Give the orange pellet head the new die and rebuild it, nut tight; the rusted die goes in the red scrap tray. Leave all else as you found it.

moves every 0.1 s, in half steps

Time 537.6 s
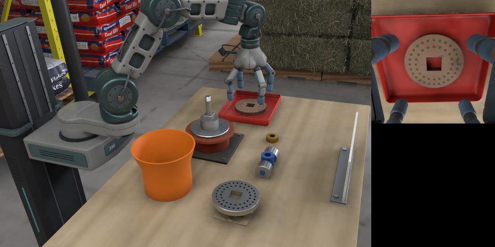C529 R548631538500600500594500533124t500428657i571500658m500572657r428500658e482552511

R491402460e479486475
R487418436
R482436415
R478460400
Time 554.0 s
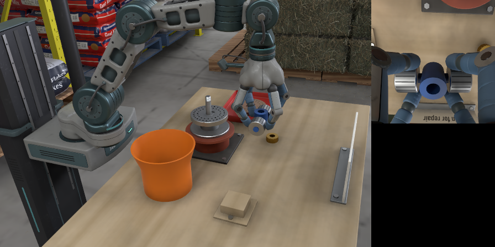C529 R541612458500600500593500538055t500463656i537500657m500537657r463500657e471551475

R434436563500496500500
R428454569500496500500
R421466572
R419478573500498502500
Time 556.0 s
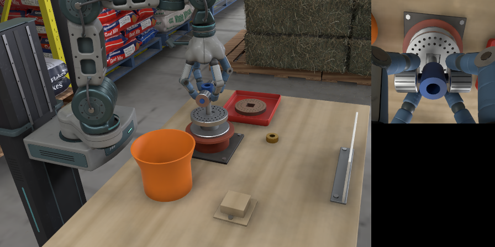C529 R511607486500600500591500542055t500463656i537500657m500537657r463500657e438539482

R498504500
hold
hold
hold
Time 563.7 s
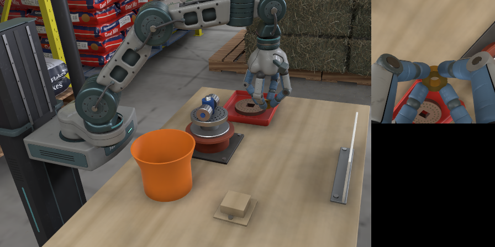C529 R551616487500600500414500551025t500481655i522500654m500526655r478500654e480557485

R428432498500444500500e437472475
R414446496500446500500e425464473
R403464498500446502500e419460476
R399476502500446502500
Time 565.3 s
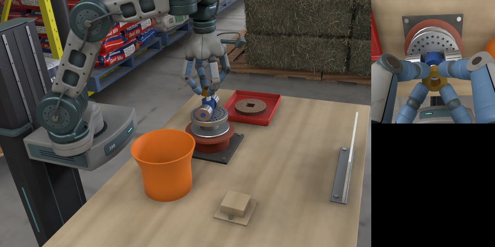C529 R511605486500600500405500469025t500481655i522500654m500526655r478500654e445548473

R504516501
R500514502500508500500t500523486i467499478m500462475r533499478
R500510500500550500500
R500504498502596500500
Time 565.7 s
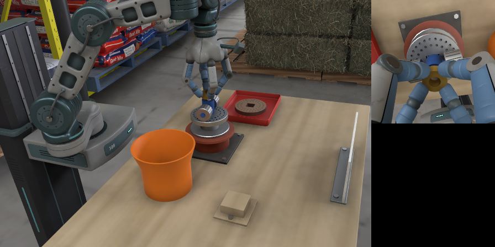C529 R512607486500600500400500493025t500481655i522500654m500525655r478500654e446551473

R499504496502618500500
R498504498500624500500
R498504498500624500500
R498504498500624500500
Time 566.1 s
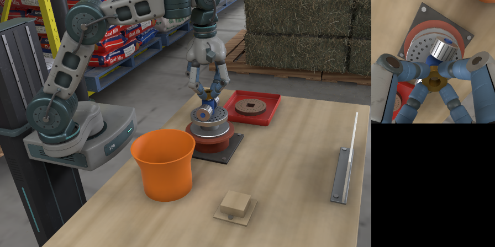C529 R511607485500600501431500573025t500481655i522500654m500525655r478500654e442550474

R496504497500624502500
R496504499500624502500
R496504499500620502500e493516523
R496504499500616500500
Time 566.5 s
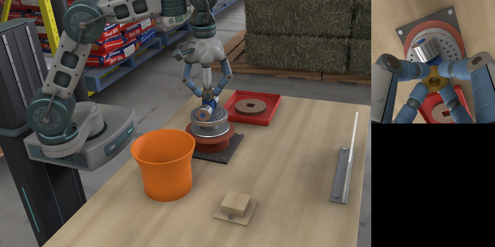C529 R511607485500600500512500599025t500481655i522500654m500525655r478500654e440550477

R496504501500616500500
R498504502500620500500
R498504502500622502500
R497504504500622500500
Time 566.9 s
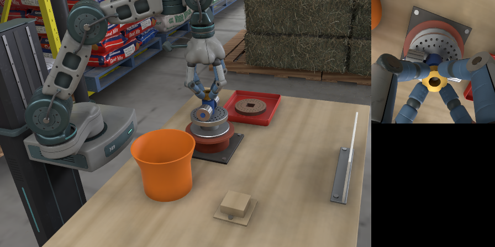C529 R510607485500600501584500554025t500481655i522500654m500526655r478500654e440552480

R497504504500622500500i467499478r533499477
R499504504500622502500i467499478r533499477
R499504504500622502500i467499478r533499477
R501504504500622502500i467499478r533499477
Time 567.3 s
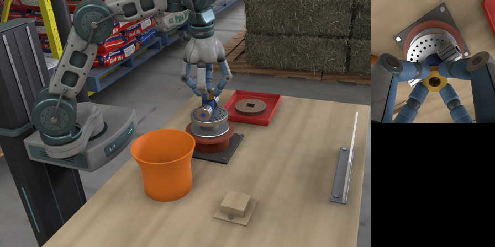C529 R510607486501600500595499468025t500481655i522500654m500526655r478500654e443551483

R502504502500622502500i467499478r533499478
R502504502500622502500i467499478r533499478
R502504502500622502500i467499478r533499478
R502504500502622502500i467499478r533499478e514502504
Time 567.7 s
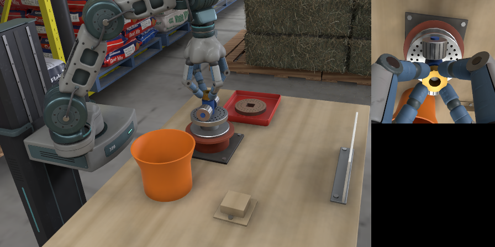C529 R511607486500600500534500406025t500481655i522500654m500526655r478500654e448551485

R504504501502622500500i467499478m499462474r533499478e508504503
R502504500500622500500i467498478r533498478e506504503
R502504498500622502500i467498478r533498478e500502498
R502504498502622502500i467498478m499462475r533498478e504502499
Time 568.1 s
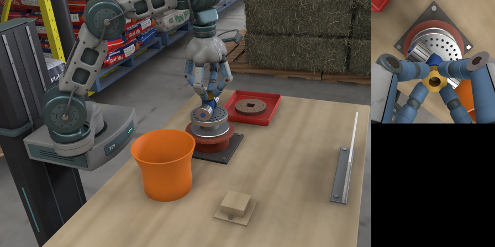C529 R511607486500600500448500415025t500481655i522500654m500525655r478500654e449551485

R502504498502622500500i467498478m499462475r533498478e506504501
R503504496500622500500i467498478m499462475r533498478e498506498
R501504496500622500500i467498479m499462475r533498478e496506497
R501504496500622500500i467498479m499462475r533498478e504506501
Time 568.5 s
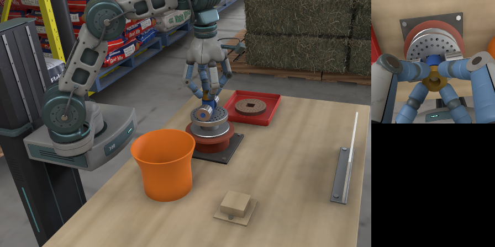C529 R512607486500600500401500488025t500481655i522500654m500525655r478500654e449551485

R499504496500622500500i467498479m499462475r533498478e508506503
R499504496500620500500i467498479m499462475r533498478e510506503
R498504498500582500500i467498479m499462475r533498478
R500504498500534500500i467498479m499462475r533498478
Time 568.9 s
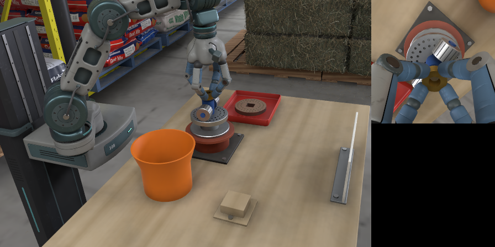C529 R511607485500600500416500554025t500481655i522500654m500525655r478500654e451551485

Ri467498479m499462475r533498478
R500504500i467498478m499462474r533498477
Rt500520489i471498482m499467479r529498482
Rt500509496i487499494m500485493r513499494
Rt500499500i501500500m500501500r499500500
R500504500500496500500t500497500i503500500m500503500r497500500
R500504500500492502500t500496500i504500500m500504500r496500500
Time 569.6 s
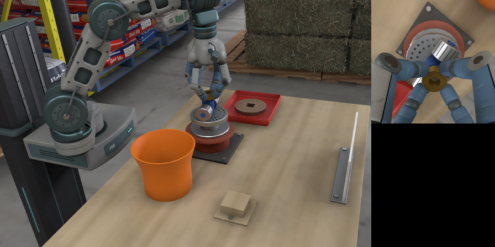C529 R511607485500600500416500555031t500478655i525500655m500528655r475500655e451551485

R500504500500458500500
R502500500500414500500i501500500m500501500
R498498500500386500500t500495501i502500501m500499501r499500501
R500498500500378500500t500494501m500500501r498500501e467500487
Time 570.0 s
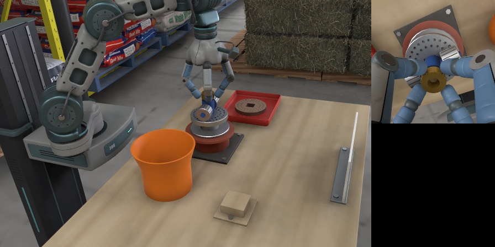C529 R512608485499600500400499494037t500474656i527500655m500530656r472500655e448551484

R500498500500378498500i502500501r498500501
R498498500502378498500t500497501i503500502m500501501r498500502
R500498500502378500500t500498501i503500502m500502501r498500502
R500498500500378500500r498500501
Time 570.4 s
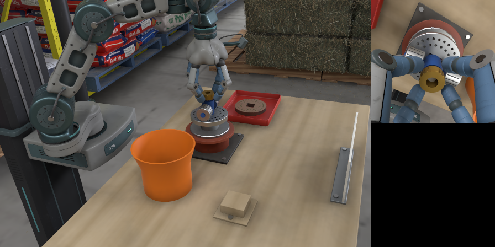C529 R511608485499600500443499418042t500469657i530500657m500531657r470500657e443551482

R500498498500378498500t500498500i502500500
R500498500502380498500t500499500i502500500
R500498500502380500500r499500500
R500498500500378500500
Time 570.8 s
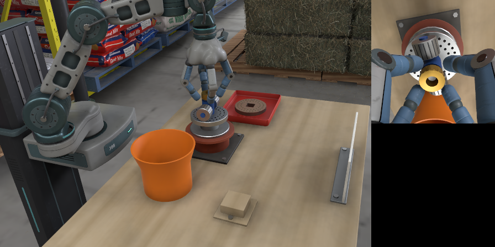C529 R511608485500600500528500404044t500468657i532500657m500531657r468500657e440551480

R502496500500378500500
R502496500500378500500
R502498500500380500500
R498502500500380500500
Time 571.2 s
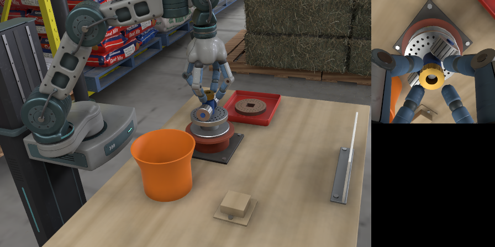C529 R511607485500600500592500462044t500468657i532500657m500531657r468500657e441552477

R498504500500378500500e513494480
R500502500500378500500
R500502500500378500500
R498502502500378502500
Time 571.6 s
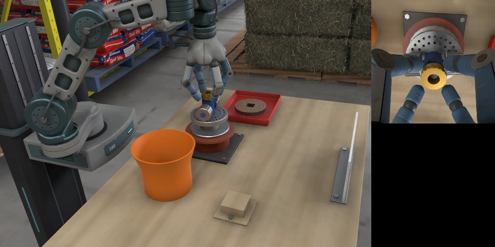C529 R511607485501600500587500549044t500468657i532500657m500531657r468500657e443552474

R498502502500380502500
R500502502502380502500
R500500502502378500500
R500500500500378500500
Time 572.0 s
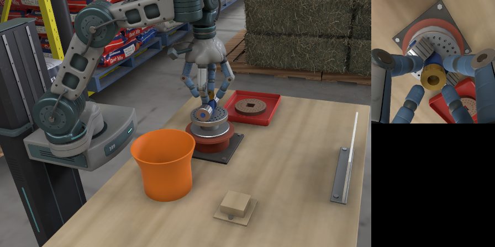C529 R511607485500600501516499599044t500468657i532500657m500531657r468500657e448551472

R498500500498378500500e514500498
R500500500500378500500e506500499
R498500500500380500500e504500499
R500500500500380500500e500500500
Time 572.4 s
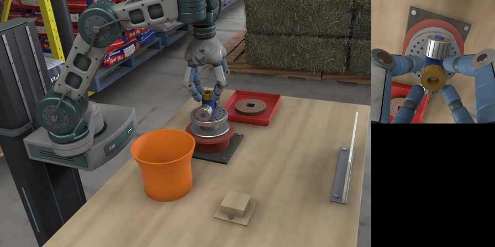C529 R511608485500600500434500575044t500468657i532500657m500531657r468500657e451551471

R500500502498378500500e500500502
R498500502498378500500e498500502
R500500500500378500500e500502500
R500500498500380500500e498498500
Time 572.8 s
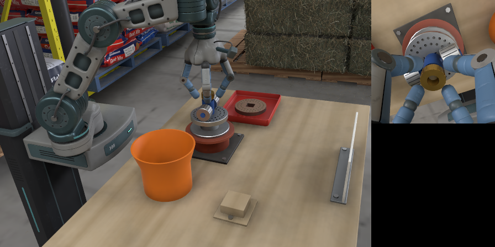C529 R511608485500600500400500495044t500468657i532500657m500531657r468500657e451551472

R500500500500418500500
R498500500500466500500
R500500500
hold
R500498500500500500500t500502500i498500500m500497500r503500500
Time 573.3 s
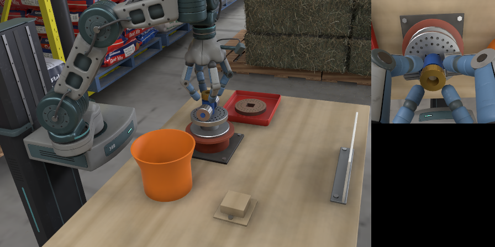C529 R511608485500600500405500470044t500468657i532500657m500531657r468500657e451551472

Rt500504500i496500500m500496500r505500500
R500500500500502500500m500496500
Rt500504500i496500500m500496500r505500500
R500500500500502500500t500504500i496500500m500496500r505500500
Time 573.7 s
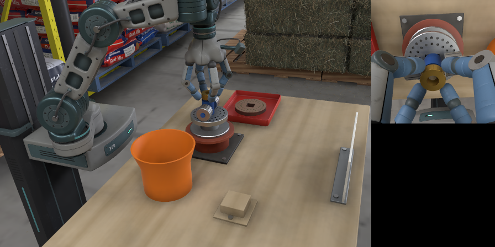C529 R511608485500600500405500470036t500472657i528500657m500527657r473500657e451551472

R500500500500502500500t500504500i496500500m500496500r505500500
R500500500500504500500t500504500i496500500m500496500r505500500
Rt500499500i496500500m500496500r499500500
R500500500500506500500t500503499i496500499m500496499r505500498
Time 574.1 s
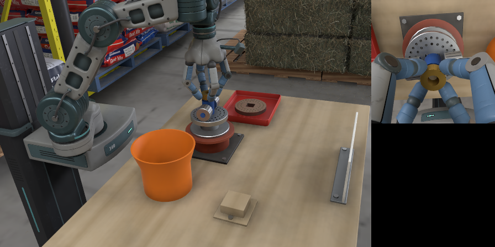C529 R511608486500600500404500472030t500475658i525500657m500524658r476500658e451551472

R500500500500538500500t500514493i480500490m500479489r523500488
R500500500500582500500t500522489i470500482m500469481r534500480
R500500500500610500500t500521488i469500480m500468479r534500479
R500498500500618500500t500523487i466500478m500465477r537500476
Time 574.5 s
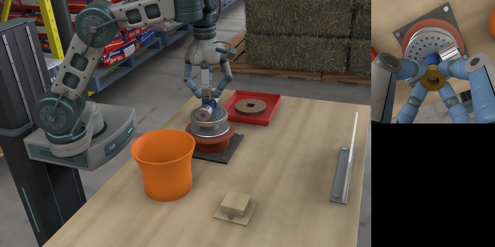C529 R511608486499600500402499522026t500477656i523500656m500522657r478500657e448551472

R500498500500622500500t500526485i463500474m500462473r540500472
R500498500498622498500t500527484i461500472m500460471r541500470
R500498500498622500500
R500498500500622500500
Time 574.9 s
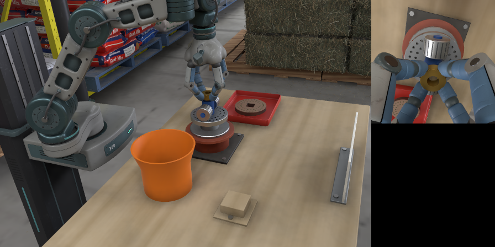C529 R511608486500600500456500590025t500478656i522500656m500522657r478500657e443551474

R500498500500622500500
R500498500500622500500
R500498500500622500500
R500498500498620500500e490512527
